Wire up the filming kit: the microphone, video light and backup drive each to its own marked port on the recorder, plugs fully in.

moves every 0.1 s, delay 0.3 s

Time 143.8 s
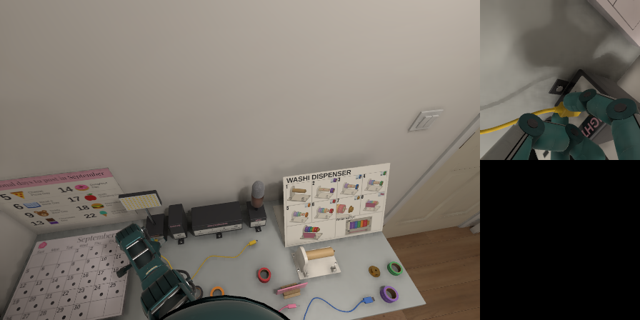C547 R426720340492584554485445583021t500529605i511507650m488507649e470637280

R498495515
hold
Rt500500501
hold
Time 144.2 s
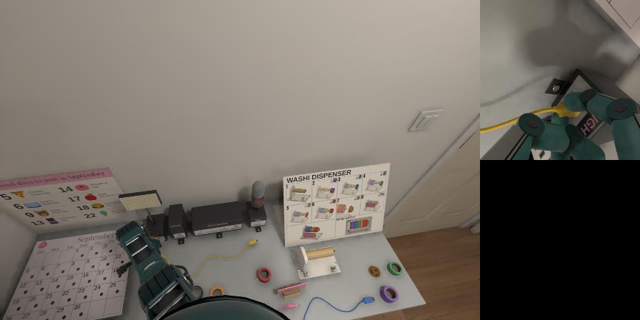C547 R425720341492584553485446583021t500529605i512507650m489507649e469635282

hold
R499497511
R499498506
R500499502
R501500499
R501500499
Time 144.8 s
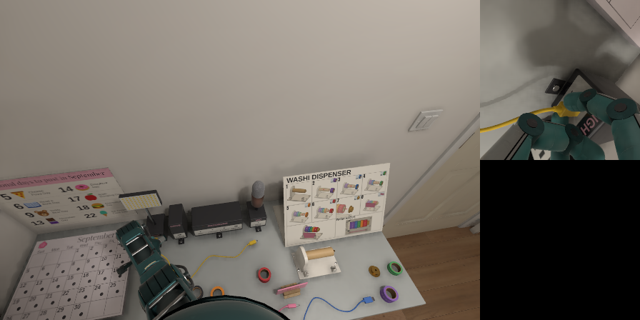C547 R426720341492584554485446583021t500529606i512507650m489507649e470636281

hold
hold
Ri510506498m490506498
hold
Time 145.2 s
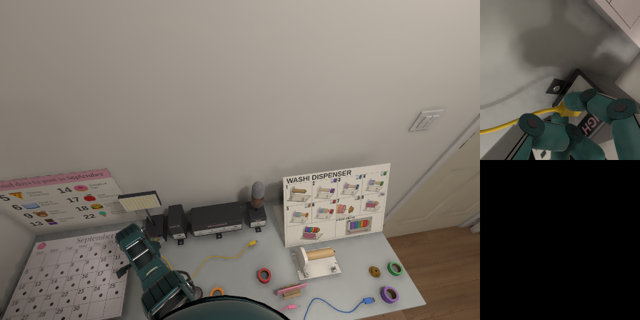C547 R425720339492583555486444582021t500530606i512507650m488507649e471637278

hold
Ri508505501m492505501
Ri501501503m499501503
Rt500500499i498499503m502499504
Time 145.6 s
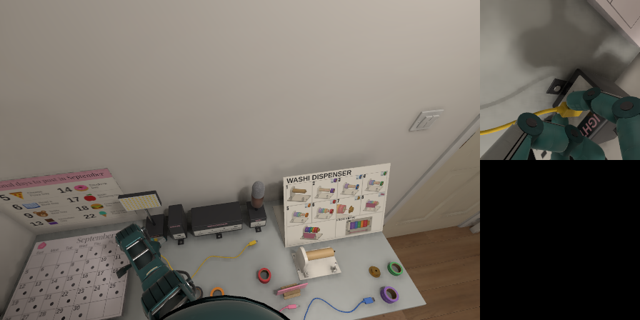C547 R426720339492583555486444582034t500530606i520512648m480511647e471637278

Ri496498503
Rm503498502
Ri498499501
Rt500500501
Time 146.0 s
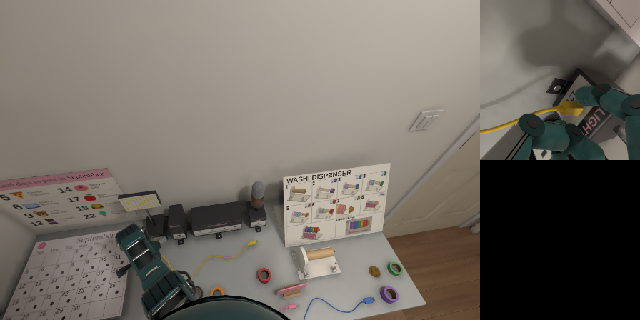C547 R426720339492583555486444582036t500529606i522513651m479512651e471637278

hold
hold
R502491495t500477520i504502487m496502487
R506483490500501500500t500448530
R520480489500506500500t500454526i503501487m497502487
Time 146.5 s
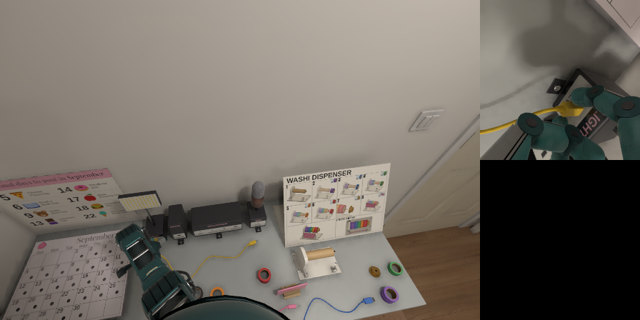C547 R426720339492583555486444582033t500530606i519511652m481511652e471637278

R534481492500512500500t500468512
R543486498499516500500t500487503i500500497
R546493504499517500500
R547496507499517500500t500498500
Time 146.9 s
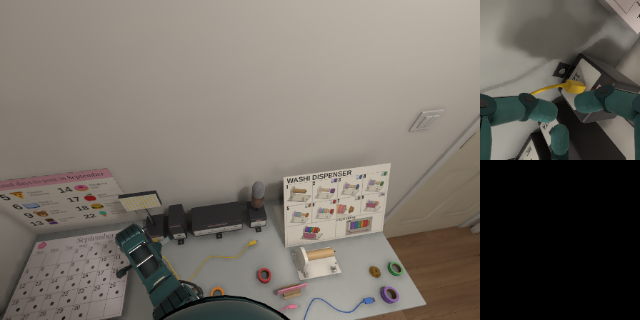C547 R436711336498583555496445583030t500479637i521512637m479512637e480644271

R546496507499517500500
R547496507500518500500
R547497506500518500500
R547499506500517500500
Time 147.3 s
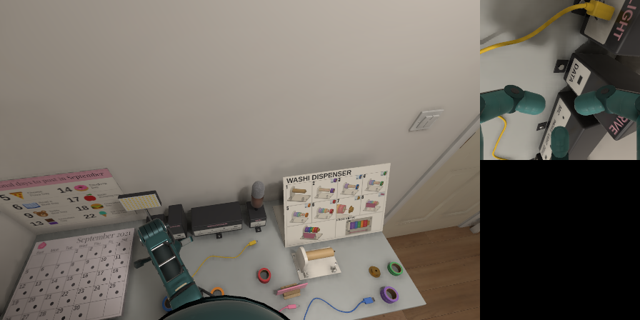C547 R457709338511584552518446583033t500475637i521512637m478513637e489648267

R548502506500516500500
R548505506500516500500
R547507507500516499500
R546508507500516499500
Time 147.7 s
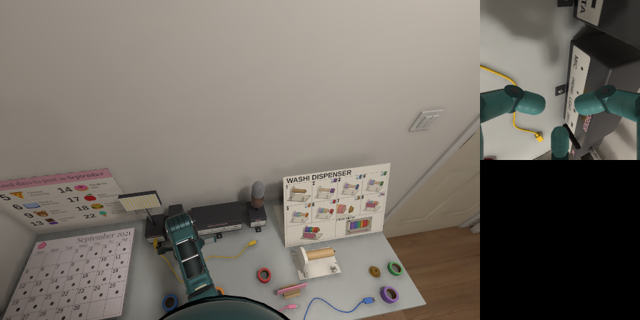C547 R476709340522585548536447577033t500475637i521512637m478513637e495649266

R546508507500516499500
R547508507500516500500
R546508506500515500500
R538509505500514499500
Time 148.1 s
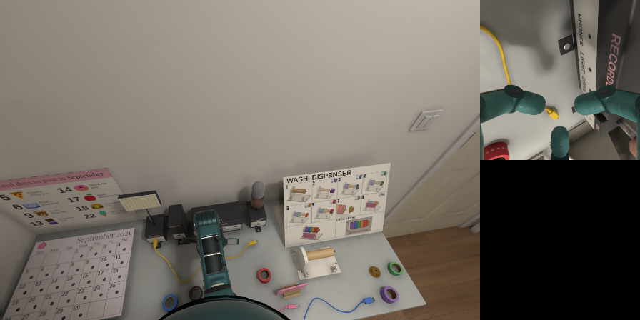C547 R497712343534585541554447566033t500475637i521512637m478513637e500649267

R527511503500512499500
R517511502500509500500
R509509501500507500500
R503505501
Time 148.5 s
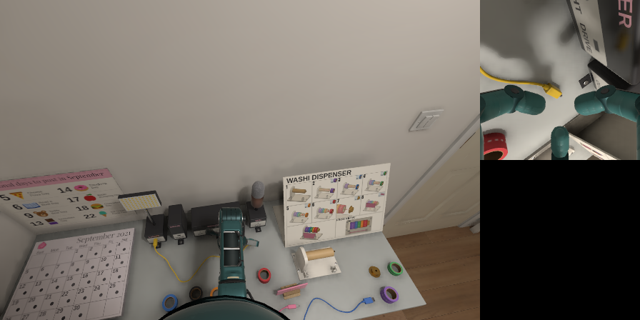C547 R514716345541585533566447553033t500475637i521512637m478513637e504648270

hold
hold
Rt500503505
Rt500509510
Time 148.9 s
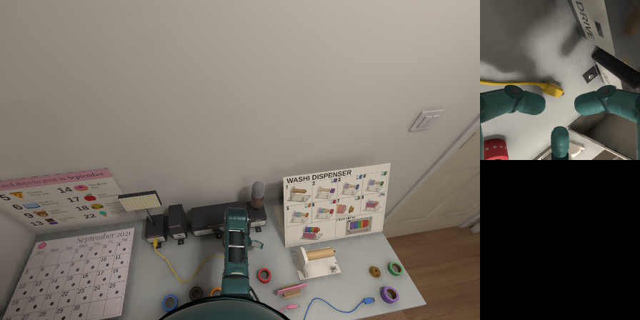C547 R516719346543585530569447549033t500475637i521512637m478513637e504648272

Rt500516502
Rt500524489
Rt500526485
Rt500524483
Rt500521481
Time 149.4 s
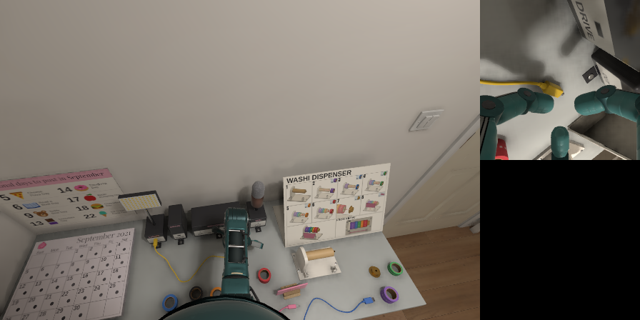C547 R516719346543585530569447549019t500496637i521512637m478513637e504648272

Rt500519480
Rt500515483
hold
hold
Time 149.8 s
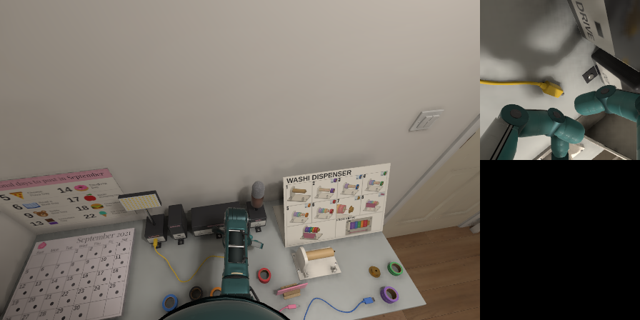C547 R516719346543585530569447549030t500521617i521512637m478513637e504648272

R501508500
R501516500501501500500
R500521500
R500522500500501500500
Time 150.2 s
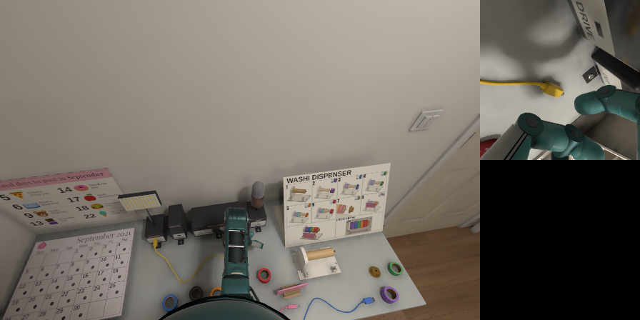C547 R516721346543585530569447549036t500530607i521512637m478513637e504648272

R500517500
R500510500
R499505499
hold
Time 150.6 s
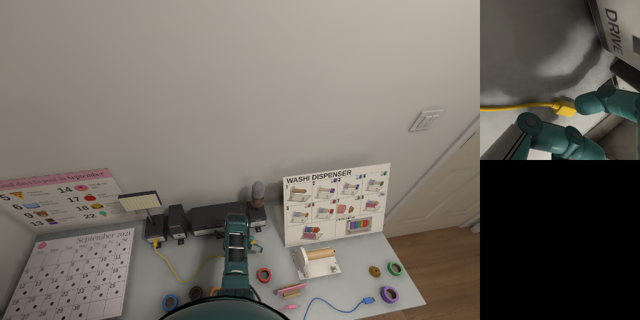C547 R517729346544585530570447548036t500530606i521512637m478513637e504646275

R500500500
hold
Ri491495503m509495503
hold
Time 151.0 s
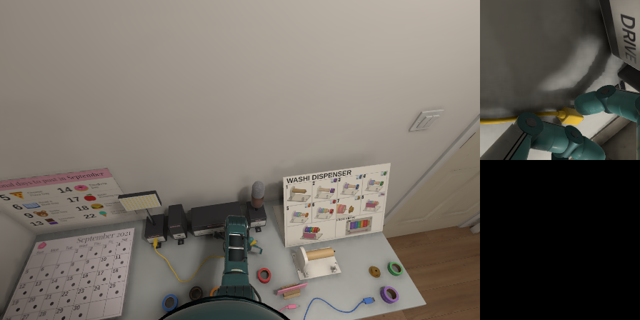C547 R516730346544585530570447548036t500530607i521512637m478513637e504646276

Ri486492490m514492490
R500500499i485491488m515491488
Ri486492487m515492487
Ri486492488m514492488
hold
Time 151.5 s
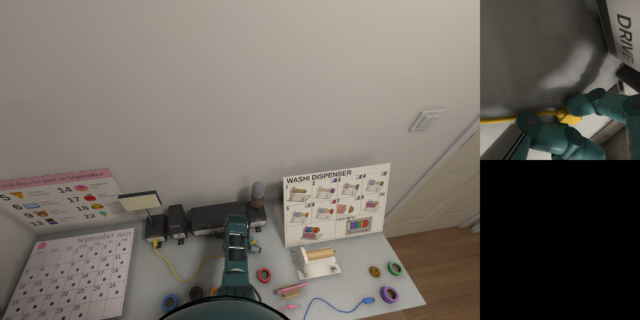C547 R516730346544585530570447548025t500530606i513508636m486508637e504646276

Rt500499498
hold
Rt500499499
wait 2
R500494500
